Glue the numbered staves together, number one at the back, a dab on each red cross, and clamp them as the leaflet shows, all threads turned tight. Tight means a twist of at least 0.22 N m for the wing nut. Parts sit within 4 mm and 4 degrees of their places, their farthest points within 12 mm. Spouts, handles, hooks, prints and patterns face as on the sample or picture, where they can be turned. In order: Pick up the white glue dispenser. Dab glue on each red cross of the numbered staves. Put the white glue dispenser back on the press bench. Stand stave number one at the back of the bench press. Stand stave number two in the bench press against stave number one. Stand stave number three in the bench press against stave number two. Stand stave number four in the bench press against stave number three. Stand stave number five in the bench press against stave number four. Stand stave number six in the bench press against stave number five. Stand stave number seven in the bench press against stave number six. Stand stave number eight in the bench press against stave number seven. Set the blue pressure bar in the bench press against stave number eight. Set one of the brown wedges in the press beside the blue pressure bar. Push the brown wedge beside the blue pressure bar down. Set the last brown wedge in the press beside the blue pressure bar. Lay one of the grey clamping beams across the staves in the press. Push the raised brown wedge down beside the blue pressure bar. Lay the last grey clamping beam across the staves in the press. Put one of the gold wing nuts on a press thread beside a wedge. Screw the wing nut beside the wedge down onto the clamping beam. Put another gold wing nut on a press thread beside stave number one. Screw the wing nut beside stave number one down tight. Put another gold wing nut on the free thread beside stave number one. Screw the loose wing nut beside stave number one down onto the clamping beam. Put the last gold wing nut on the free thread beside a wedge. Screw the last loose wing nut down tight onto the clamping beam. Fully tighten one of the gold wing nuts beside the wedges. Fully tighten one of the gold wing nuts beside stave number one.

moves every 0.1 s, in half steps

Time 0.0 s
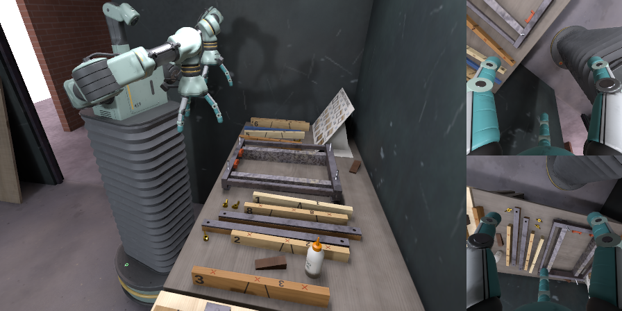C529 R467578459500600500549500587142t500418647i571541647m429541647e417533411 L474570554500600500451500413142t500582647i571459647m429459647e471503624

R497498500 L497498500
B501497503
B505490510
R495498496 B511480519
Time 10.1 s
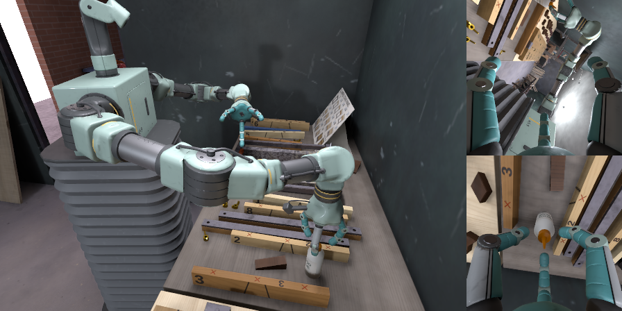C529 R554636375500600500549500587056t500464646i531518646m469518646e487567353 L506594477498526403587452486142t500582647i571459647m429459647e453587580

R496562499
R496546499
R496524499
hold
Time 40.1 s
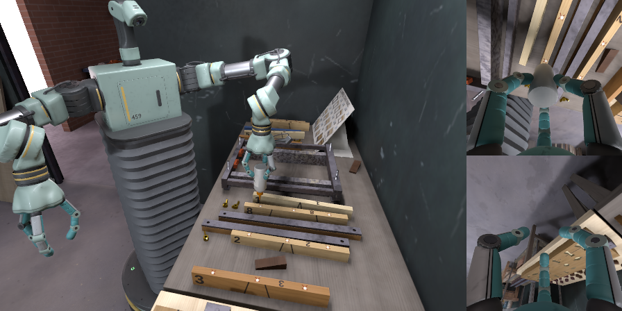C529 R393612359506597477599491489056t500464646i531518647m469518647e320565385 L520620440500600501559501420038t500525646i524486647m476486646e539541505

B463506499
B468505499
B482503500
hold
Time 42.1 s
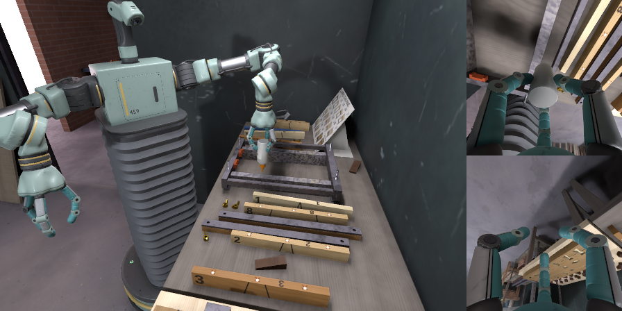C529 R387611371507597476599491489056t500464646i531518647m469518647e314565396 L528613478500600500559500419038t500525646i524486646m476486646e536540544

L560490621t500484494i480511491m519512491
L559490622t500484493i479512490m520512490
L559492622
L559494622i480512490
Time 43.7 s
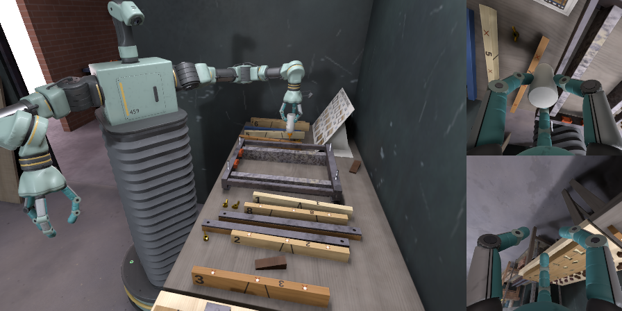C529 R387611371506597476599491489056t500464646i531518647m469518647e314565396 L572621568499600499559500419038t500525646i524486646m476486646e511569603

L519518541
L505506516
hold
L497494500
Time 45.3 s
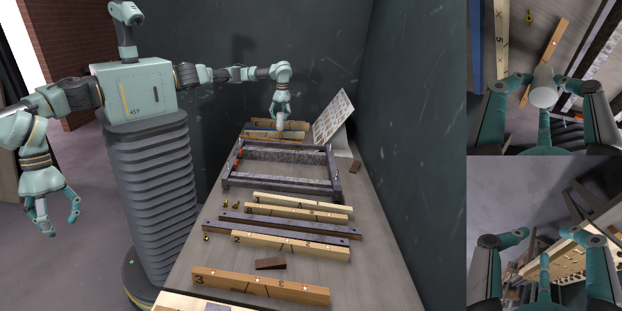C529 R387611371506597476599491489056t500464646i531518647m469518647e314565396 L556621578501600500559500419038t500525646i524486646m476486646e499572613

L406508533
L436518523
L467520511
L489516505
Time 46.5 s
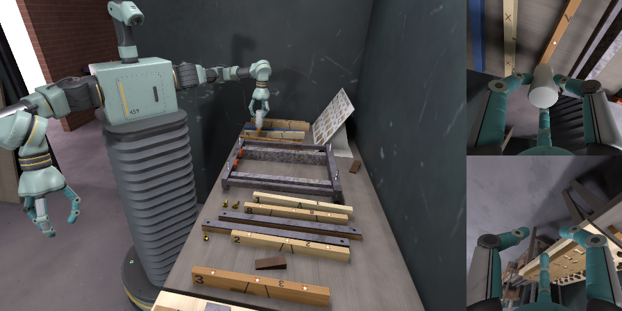C529 R387611370506597476599491489056t500464646i531518647m469518647e315565396 L530621589494600496559500419038t500525646i524486646m476486646e475574624

L418510542493500510500e423502521
L444518529494500508500e447508511
L471522513
L492516504
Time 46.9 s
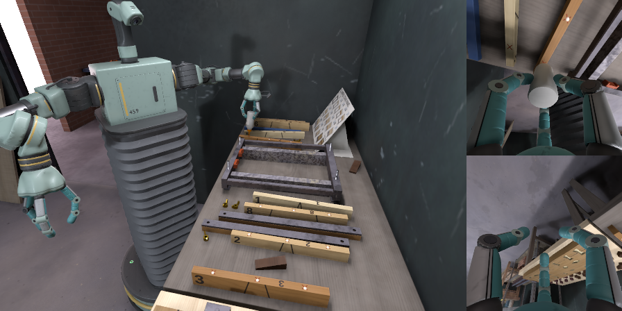C529 R387611370507597476599491489056t500464646i531518647m469518647e315565396 L520625594489599493559500419038t500525646i524486646m476486646e463575627

L499508502
L499494502
L498478503
L501472518502500497500
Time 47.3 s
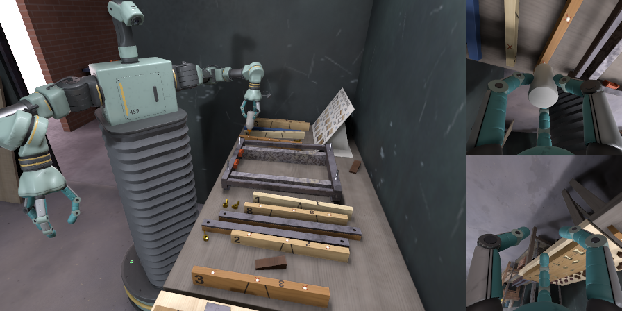C529 R387611370506597476599491489056t500464646i531518647m469518647e315565396 L520624594490599493559500419038t500525646i524486646m476486646e463575627

L510480547505500494500
L519492573507500490500e481488506
L522500585509500487500
L520504581509500487500
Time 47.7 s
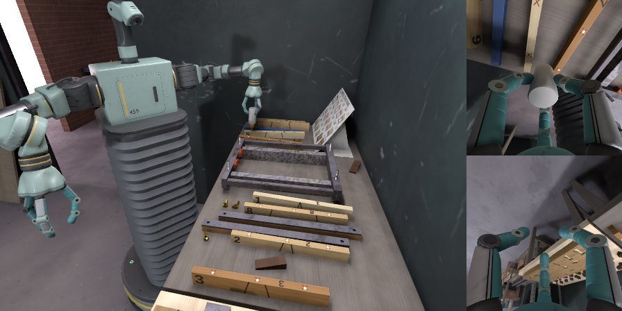C529 R387611370507597476599491489056t500464646i531518647m469518647e315565396 L524623607496600498559500419038t500525646i524486646m476486646e460572628

L517504569507500490500
L511504545505500494500
L505500524
hold
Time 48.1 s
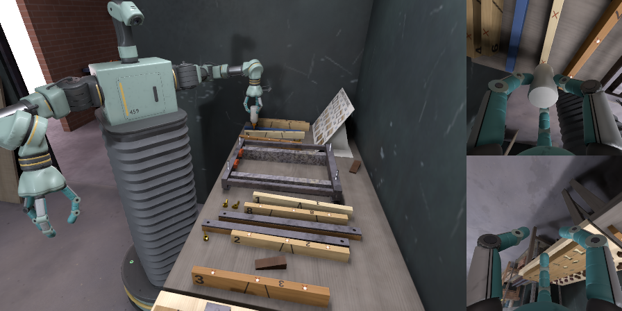C529 R387611370506597476599491489056t500464646i531518647m469518647e315565396 L526624615500600500559501419038t500525646i524486646m476486646e458572629

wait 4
L497498500
hold
hold
hold
L497510500
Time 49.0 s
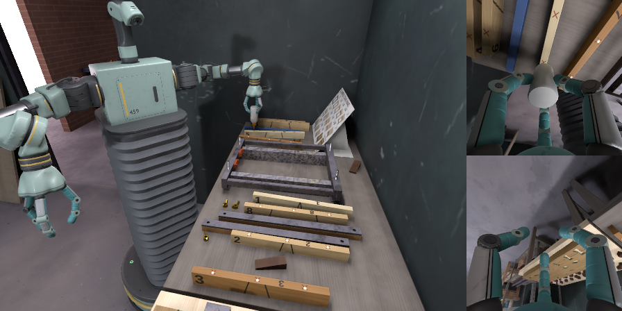C529 R387611370506597476599491489056t500464646i531518647m469518647e315565396 L526624615500600501559501419038t500525646i524486646m476486646e458572629

L500522500
L499522502e498524496
L499508502e500516497
L502488501e503500500
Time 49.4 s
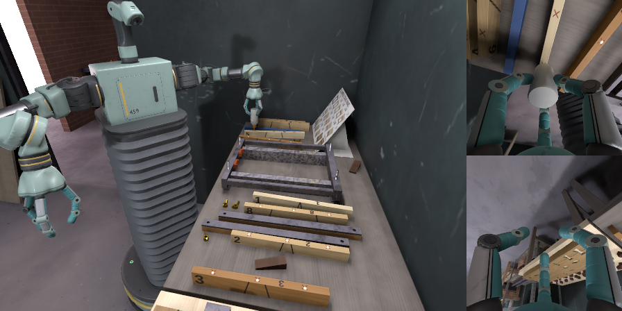C529 R387611370506597476599491489056t500464646i531518647m469518647e315565396 L526627615500600500559501419038t500525646i524486646m476486646e458575628

L511476498
L546472494
L580476489
L605486485
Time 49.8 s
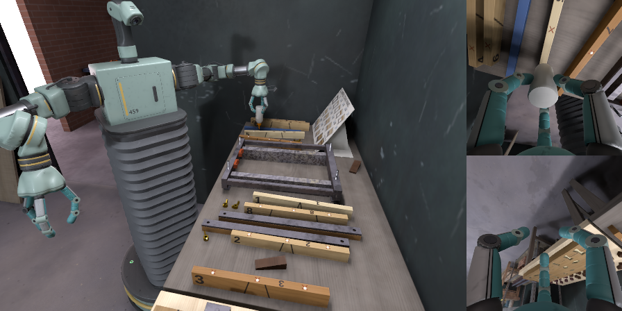C529 R387611370507597476599491489056t500464646i531518647m469518647e315565396 L537623614500600500559500419038t500525646i524486646m476486646e466572627

L612494485e608494467
L602504485500500497500
L580512489t500485494i479511490
L545518496
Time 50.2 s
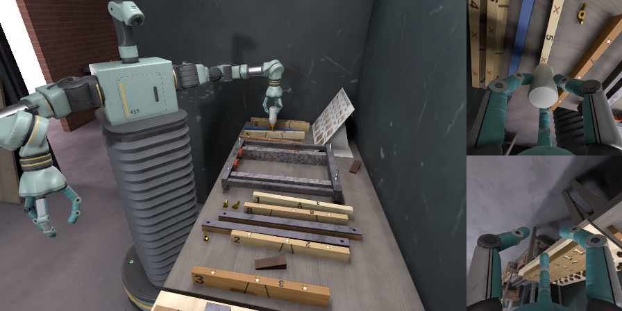C529 R387611370506597476599491489056t500464646i531518647m469518647e315565396 L555625611500600500559500419038t500525646i524486646m476486646e484571621

L516518499
L500510500
L497500500
L501486498
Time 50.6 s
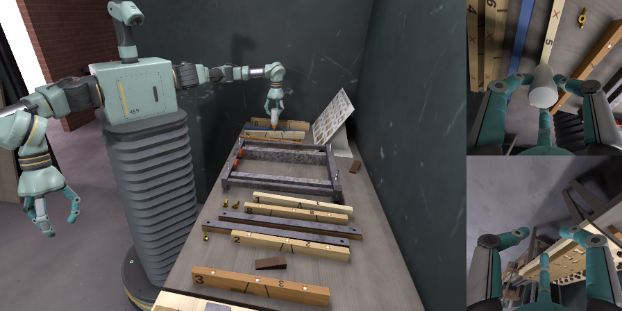C529 R387611371507597476599491489056t500464646i531518647m469518647e315565396 L556627611501600500559500419038t500525646i524486646m476486646e486572620

L510476497501500498500
L535472489503500492500
L563478482507500488500
L584486477509500481500
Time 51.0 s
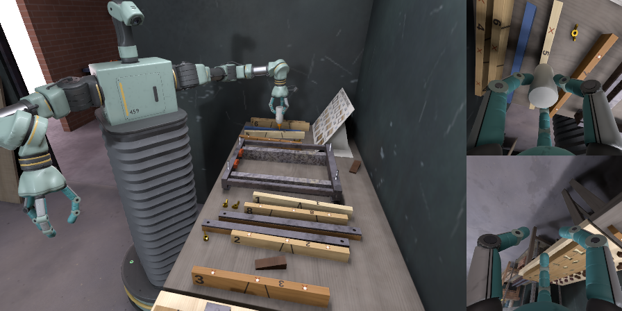C529 R387611370506597476599491489056t500464646i531518647m469518647e315565396 L565624609506600503559499419038t500525646i524486646m476487646e491570618

L590494474510500480500
L581504477509500481500
L566512481508500486500
L537518490
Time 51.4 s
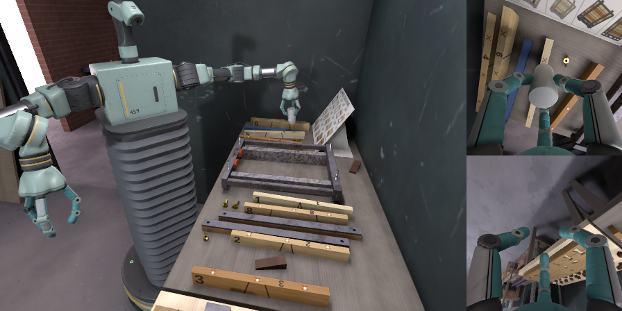C529 R387611370506597476599491489056t500464646i531518647m469518647e315565396 L580626605516598508559497419038t500525646i524486646m476487646e500570612

L514518495501500496500
L499510502
hold
L497484500t500487495i482510492m518510492
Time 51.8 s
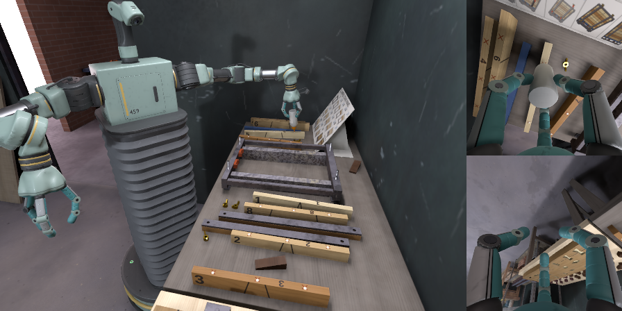C529 R387611371507597476599491489056t500464646i531518647m469518647e314565396 L581628605517598508559497419038t500525646i524486646m476487646e502571611

L500472507501500498500t500490497i486509494m515508494
L510470537507500490500
L520480571513498482500t500489496
L526490596516498477500m514508494
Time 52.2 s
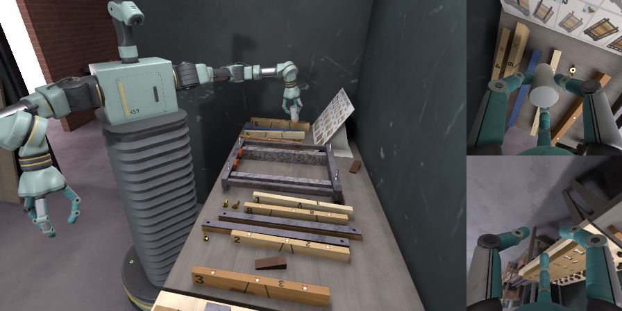C529 R387611370506597476599491489056t500464646i531518647m469518647e315565396 L584624614523596514559497420038t500526647i524487646m476487646e501570612

L529494600518498476500
L525496588515500479500t500487495i484508493m515509493
L519496569513500482500t500486494i482509492m517510492
L511496540508500489500t500484494i480511491m519511491
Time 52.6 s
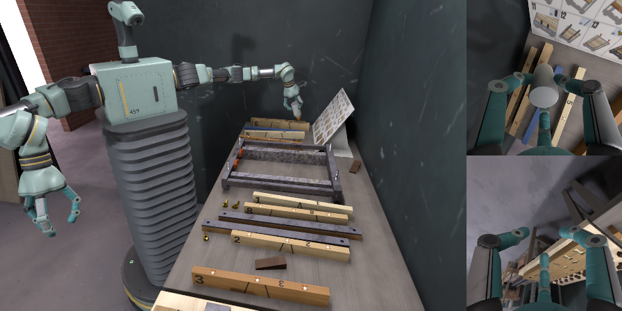C529 R387611371506597476599491489056t500464646i531518647m469518647e315565396 L589624630535591522559497419038t500526647i524486646m476487646e499571613

hold
hold
L497494500t500487495i484510492m517509492
Lm517509493
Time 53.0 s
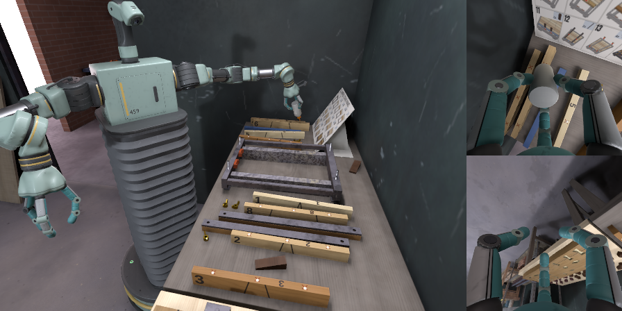C529 R387611370506597476599491489056t500464646i531518647m469518647e315565396 L590624631536590523559497419038t500526647i524486646m476487646e498572613

hold
L497502500
L497514500
L496518499
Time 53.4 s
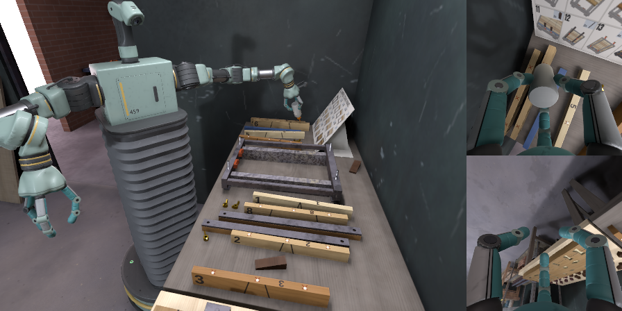C529 R387611370506597476599491489056t500464646i531518647m469518647e315565396 L590626631536590523559497419038t500526647i524486646m476486646e498572613

L496510499497500500500
L494494501
L490478503499500502500
L473470510499500504500
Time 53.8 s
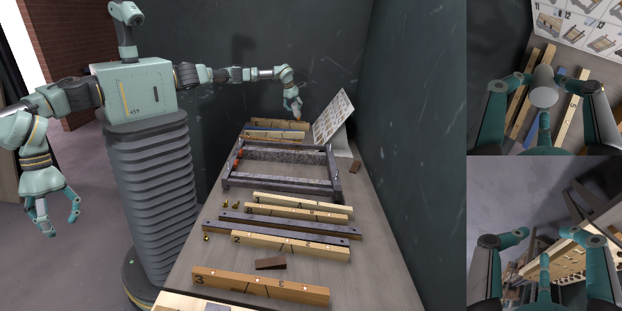C529 R387611370506597476599491489056t500464646i531518647m469518647e315565396 L589625631535591522559497419038t500526647i524486646m476486646e498572613

L445468522497498510500
L421474534494498515500
L407482539491498519500e449482532
L411492537491498519500e453486527
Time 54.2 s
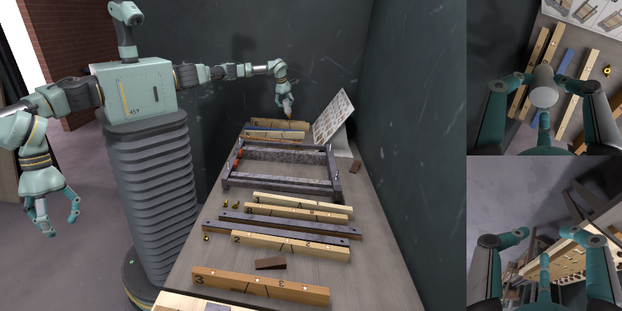C529 R387611371506597476599491489056t500464646i531518647m469518647e315565396 L574621637526595519560499420038t500526647i524486646m476486646e490568619

L422504532494498515500i482510492m517510492e459496522
L445512522496500512500t500485494i481510491m518511491e472498514
L470518510498500506500
L490514503
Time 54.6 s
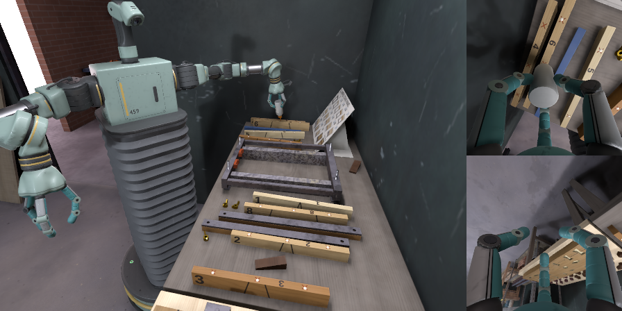C529 R387611371506597476599491489056t500464646i531518647m469518647e315565396 L565624640520597517561501420038t500526647i524486646m476487646e484568622

L497506500
L496492502
L490480503
L472470512498500503500
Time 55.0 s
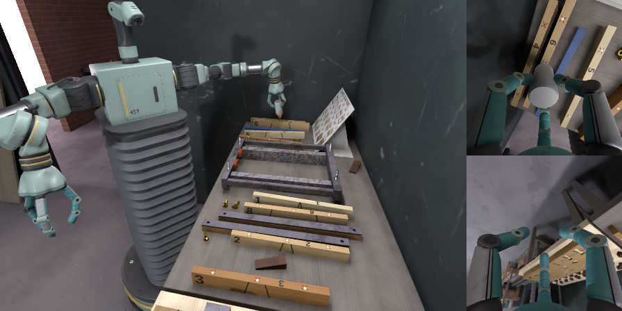C529 R387611370506597476599491489056t500464646i531518647m469518647e315565396 L565623640519597517561502421038t500526647i524486646m476487646e484568622

L442472522495500506500
L416478533492500511500
L402486540491500513500e434486523
L405496539492500514500t500489496i486509494m515508494
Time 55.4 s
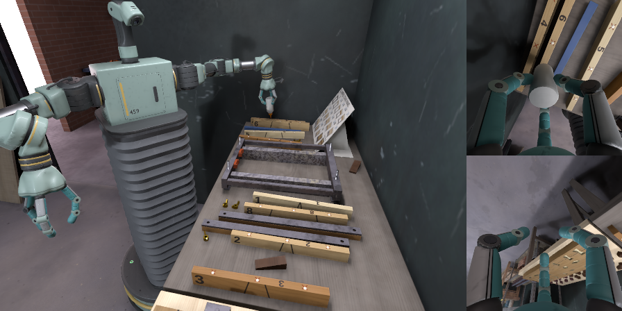C529 R387611371506597476599491489056t500464646i531518647m469518647e315565396 L549620646513598512560502420038t500526647i524486646m476487646e475564626

L416508533495500511500
L442516522497500508500
L469518512
L489514505499500502500
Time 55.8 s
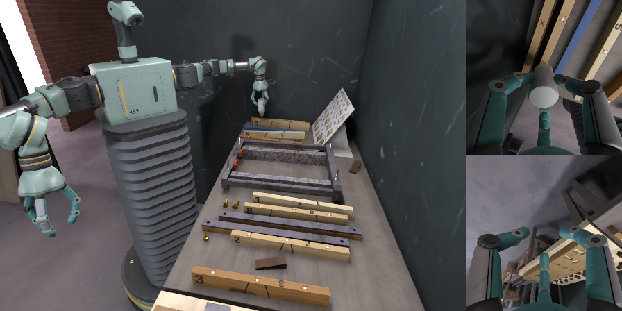C529 R387611370506597476599491489056t500464646i531518647m469518647e315565396 L540624650508599510560503420038t500526647i524486646m476487646e467564628

L497508500
L500494500
L497476500
L496470505502510501500
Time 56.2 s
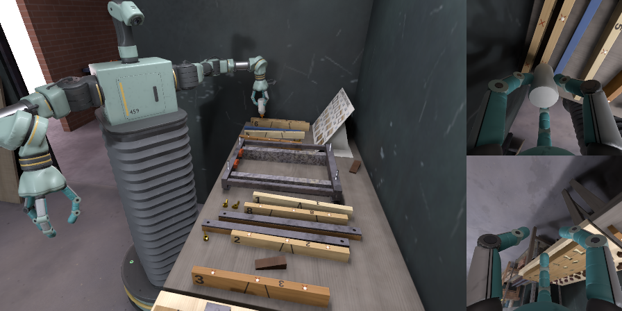C529 R387611370506597476599491489056t500464646i531518647m469518647e315565396 L540622650508599510560503420038t500526647i524486646m476487646e467564628

L492480511503530502500e499486502
L489492519506546502500e490492503
L488498523508554503500e486492502
L488500523509556504500e490488503
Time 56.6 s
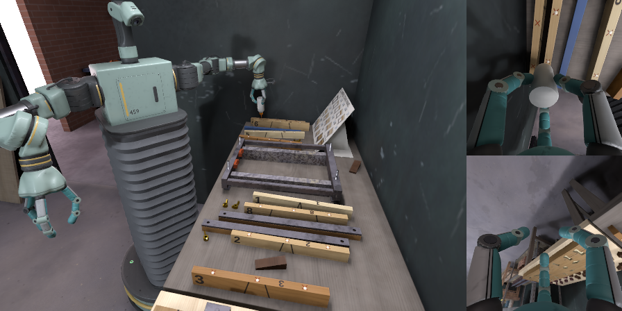C529 R387611371506597477599491489056t500464646i531518647m469518647e315565396 L538621653509599511534507406038t500526647i524486646m476486646e465561628

L489496522509556504500e493486502
L487498521509556504500e490488503
L487498521509556504500e490490503
L487502521509556504500e489494502
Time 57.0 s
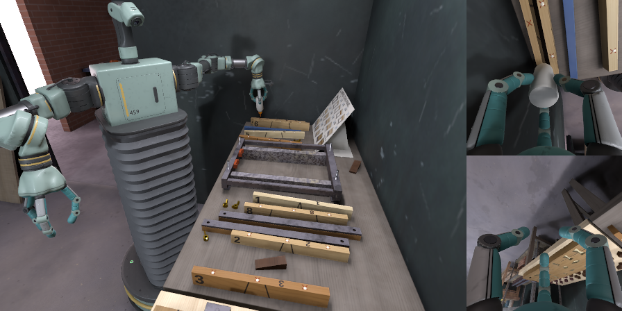C529 R387611370506597476599491489056t500464646i531518647m469518647e315565396 L537622657510599514498514401038t500526647i524486646m476486646e464559629

L489504522508556506500e494498501
L490502520508552506500
L491504516508544506500
L492502511508530503500
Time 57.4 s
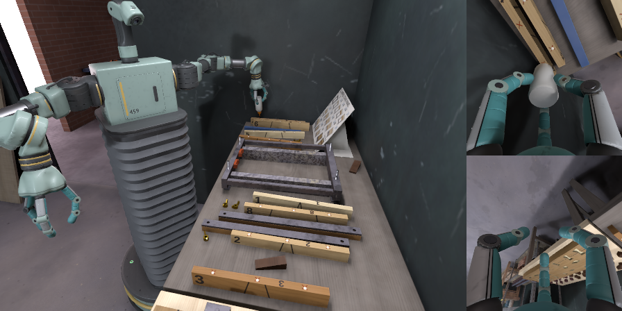C529 R387611371506597476599491489056t500464646i531518647m469518647e315565396 L535623661511598515466518408038t500526647i524486646m476486646e463558629

hold
L496496502500504500500
L497496500
hold
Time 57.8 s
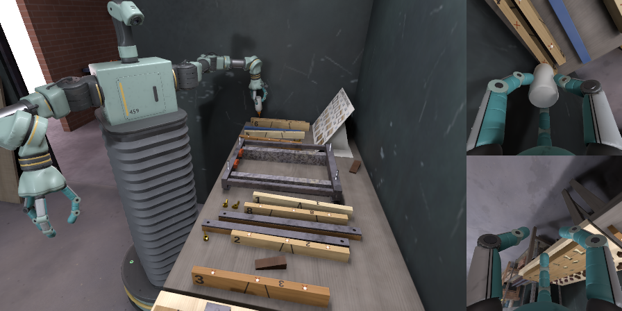C529 R387611370506597476599491489056t500464646i531518647m469518647e315565396 L535623661511598515463519409038t500526647i524486646m476486646e462558629

L498500499
L498512499
L498522499501500498500
L497520500
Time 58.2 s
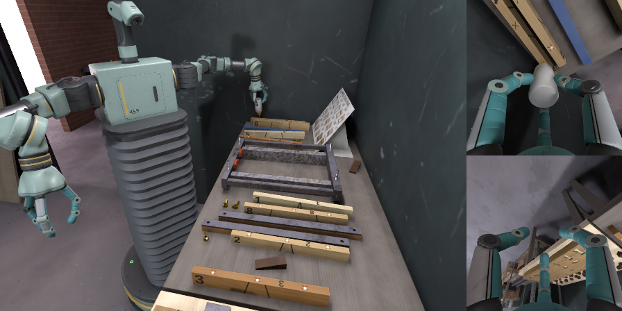C529 R387611370506597476599491489056t500464646i531518647m469518647e315565396 L535626661512598516463519409038t500526647i524486646m476486646e462559629

L499506502
L502488501
L510476497501500498500t500487495i484508493m515509493
L536474484502500494500
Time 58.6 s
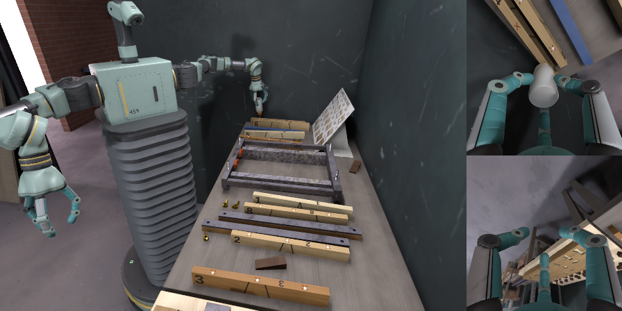C529 R387611370506597476599491489056t500464646i531518647m469518647e315565396 L537624661512598516463520409038t500526647i524486646m476487646e463559629

L566478471504502491500e539502491
L590488462505502489500e561510485
L595496461507500488500e567520482
L586508464505500489500
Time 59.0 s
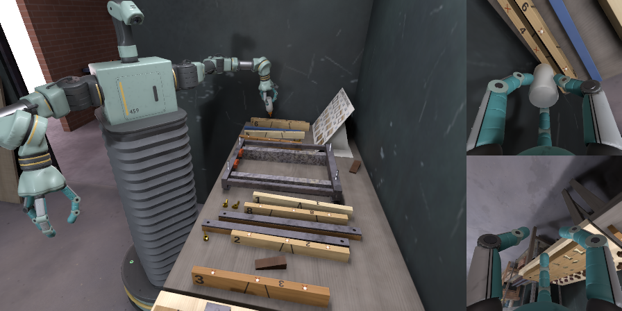C529 R387611370507597476599491489056t500464646i531518647m469518647e315564396 L553623654519596520464525410038t500526647i524486646m476487646e473560627

L568518471506500492500
L539520484505500494500
L515518493
hold
